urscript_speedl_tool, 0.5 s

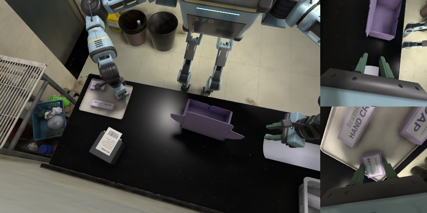R -263 917 458, -1 100 -1, -57 0 82, 50. L 383 741 186, -40 91 14, 35 0 94, 35. Base. Camera 941, -5 92 38, 100 5 0

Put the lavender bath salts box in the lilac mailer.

speedl(in_tool([-0.001, -0.004, -0.124, 0.00, 0.00, 0.00]), a=5) # right
rq_move(148) # right
speedl(in_tool([0.000, 0.000, 0.000, 0.00, 0.00, 0.00]), a=5) # left
rq_move(175) # left
set_base([0.000, 0.000, 0.000])
